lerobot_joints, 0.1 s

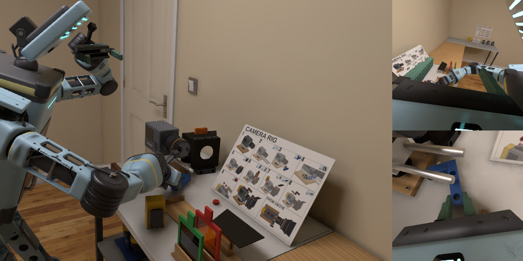R joints 82 30 -84 94 -132 41 27, 571 -17 892, 49 54 -69, 74 -68 0, 24. L joints 104 41 -33 143 -102 64 41, 311 39 1366, 44 -89 -15, -90 -43 -9, 110. Torso joints 469. Base. Camera 332 -1152 1474, 25 92 -29, 97 -25 6
{"right_j1.pos": 81.8, "right_j2.pos": 29.9, "right_j3.pos": -84.1, "right_j4.pos": 94.4, "right_j5.pos": -132.4, "right_j6.pos": 40.6, "right_j7.pos": 26.7, "right_grip.pos": 22, "left_j1.pos": 103.9, "left_j2.pos": 40.5, "left_j3.pos": -32.6, "left_j4.pos": 142.6, "left_j5.pos": -102.2, "left_j6.pos": 63.8, "left_j7.pos": 41.3, "left_grip.pos": 100, "t1.pos": 469.2, "forward.pos": 0.0, "left.pos": 0.0, "turn_left.pos": 0.0}

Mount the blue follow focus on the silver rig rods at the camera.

{"right_j1.pos": 79.2, "right_j2.pos": 33.9, "right_j3.pos": -82.9, "right_j4.pos": 102.3, "right_j5.pos": -137.0, "right_j6.pos": 42.8, "right_j7.pos": 30.5, "right_grip.pos": 0, "left_j1.pos": 104.0, "left_j2.pos": 40.5, "left_j3.pos": -32.6, "left_j4.pos": 142.7, "left_j5.pos": -102.2, "left_j6.pos": 63.9, "left_j7.pos": 41.4, "left_grip.pos": 100, "t1.pos": 469.2, "forward.pos": 0.1, "left.pos": -0.1, "turn_left.pos": 0.0}
